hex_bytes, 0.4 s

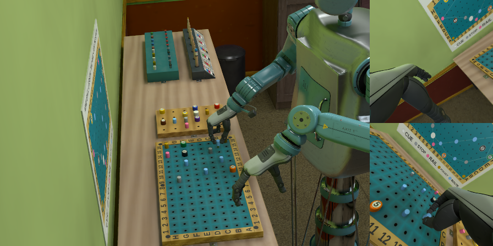R 48 1104 1738, -6 100 0, -99 -6 -8, 3, tips 15 33 124, 16 58 126, 7 45 63. L 126 861 1105, 0 100 0, 97 0 25, 96, tips 15 12 123, 21 -106 124, 4 -106 125. Base. Camera 1189, -3 51 86, 100 6 0

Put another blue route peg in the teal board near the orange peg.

C677E77F9800800800FFF800800800800800800800800800800800800800800800000800800800800800800800800800800800800
